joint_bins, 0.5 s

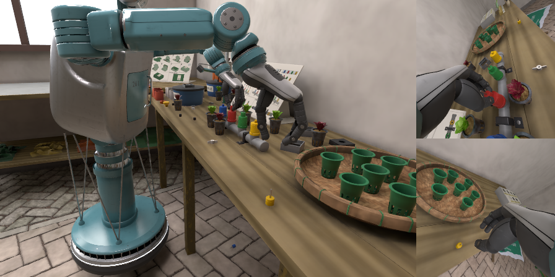R joints 112 62 -96 74 -109 62 -140, 653 -489 919, 0 0 -100, 93 -38 0, 28, tips 15 25 124, 24 68 125, 6 68 125. L joints 109 26 -100 108 58 -58 64, 540 4 864, 1 -3 -100, -85 52 -3, 9, tips 16 -36 123, 23 -60 125, 6 -59 124. Torso joints 185. Base. Camera 585 -961 1078, -14 93 -34, 99 15 1

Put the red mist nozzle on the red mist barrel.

128 129 128 129 128 128 128 73 128 128 128 128 128 128 128 128 128 131 127 130 127 134 126 125 40 127 147 135 129 115 132 128 117 132 128 128 128 128
